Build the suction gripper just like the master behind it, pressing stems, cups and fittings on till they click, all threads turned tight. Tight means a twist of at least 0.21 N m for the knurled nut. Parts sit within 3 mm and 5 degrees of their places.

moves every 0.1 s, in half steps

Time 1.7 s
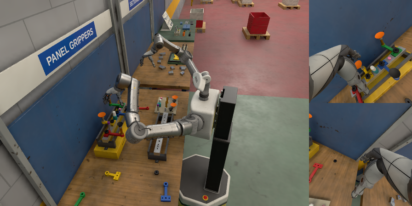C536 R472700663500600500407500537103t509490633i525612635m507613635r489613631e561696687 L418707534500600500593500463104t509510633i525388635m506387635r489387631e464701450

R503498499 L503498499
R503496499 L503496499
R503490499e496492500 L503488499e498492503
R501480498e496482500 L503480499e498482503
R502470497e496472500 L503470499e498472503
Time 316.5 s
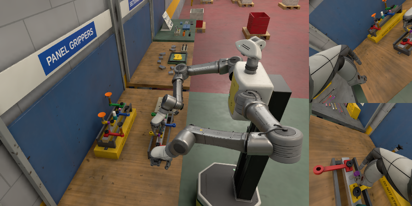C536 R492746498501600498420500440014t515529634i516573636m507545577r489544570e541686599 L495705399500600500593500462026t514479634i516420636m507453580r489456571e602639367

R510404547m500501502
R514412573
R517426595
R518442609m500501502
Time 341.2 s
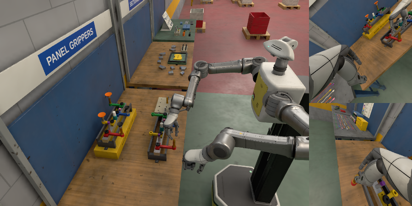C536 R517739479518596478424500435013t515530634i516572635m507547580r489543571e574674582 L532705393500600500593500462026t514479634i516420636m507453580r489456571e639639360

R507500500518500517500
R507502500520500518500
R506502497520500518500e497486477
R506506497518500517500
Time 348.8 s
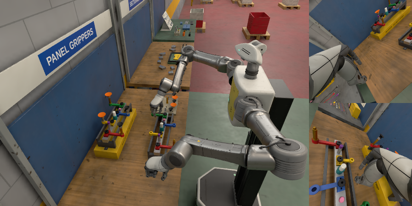C536 R491739537500600500426500433014t515529634i516572635m507547580r489544571e559661625 L491705385500600500593500462026t514479634i516420636m507453580r489456571e599639353

hold
hold
hold
hold
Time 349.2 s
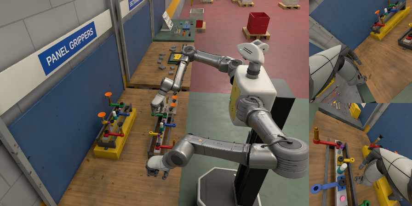C536 R492739537500600500426500433014t515529634i516572635m507547580r489544571e558662625 L491705386500600500593500462026t514479634i516420636m507453580r489456571e598639353

hold
hold
hold
hold
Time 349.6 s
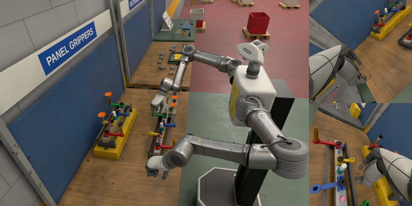C536 R492739537500600500426500433014t515529634i516572635m507547580r489544571e558662625 L491705386500600500593500462026t514479634i516420636m507453580r489456571e598639353

R498482508
R492466518
R482462543
R474472568
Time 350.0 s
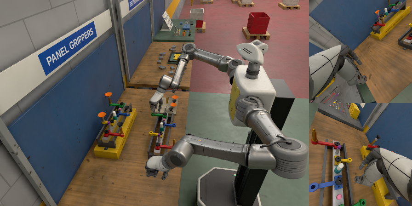C536 R490734541500600500426500433014t515529634i516572635m507547580r489544571e560657626 L491705385500600500593500462026t514479634i516420636m507453580r489456571e598639353

R470490596
R474508610
R487524615500498500500e530488524
R505534616e538498531
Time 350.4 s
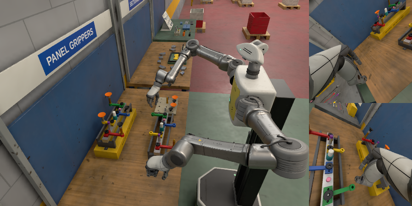C536 R484735563500600500426500432014t515529634i516572635m507547580r489544571e567652632 L491705386500600500593500462026t514479634i516420636m507453580r489456571e598639353

R522540610e541504533
R539548604
R553552596
R563558587500498500500
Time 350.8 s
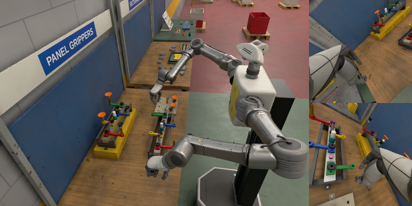C536 R491745584500600500426500432014t515529634i516572635m507547580r489544571e578654640 L491705386500600500593500462026t514479634i516420636m507453580r489456571e598639353

R566560577
R565564568
R557562554e528520516
R544558539
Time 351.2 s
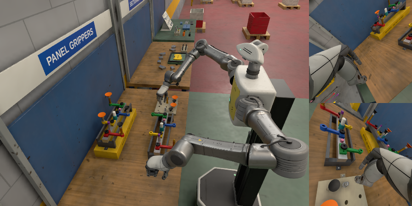C536 R504758599499600500427499431014t515529634i516572635m507547580r489544571e588658646 L491705386500600500593500462026t514479634i516420636m507453580r489456571e598639353

R528550523
R516540512
R509522505
hold
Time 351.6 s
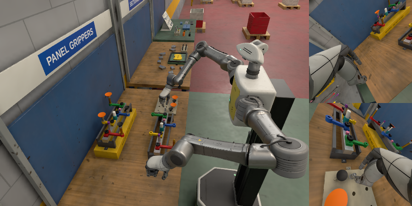C536 R507766602500600500427500431014t515529634i516572635m507547580r489544571e589662647 L491705386500600500593500462026t514479634i516420636m507453580r489456571e598639353

hold
R503498499
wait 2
R501500498
hold
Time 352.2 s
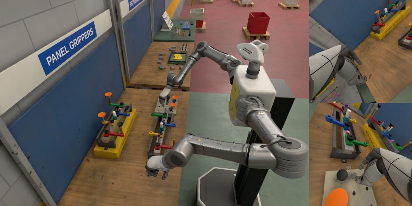C536 R507767602500600500427500432014t515529634i516572635m507547580r489544571e589662647 L491705386500600500593500462026t514479634i516420636m507453580r489456571e598639353

hold
hold
R502520497
R503542495
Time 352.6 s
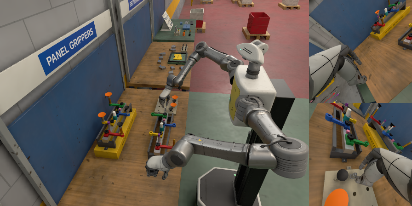C536 R507770602500600500427500432014t515529634i516572635m507547580r489544571e588663647 L491705386500600500593500462026t514479634i516420636m507453580r489456571e598639353

R504550498
R502542501
R503526499
hold
